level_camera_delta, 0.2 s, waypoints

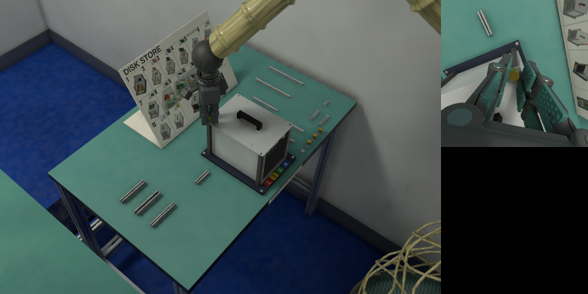R -34 998 950, 0 100 0, -21 0 98, 19. Base. Camera 1187, 0 77 64, 100 0 0

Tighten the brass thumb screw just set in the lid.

R500499500500495500490 B500500500
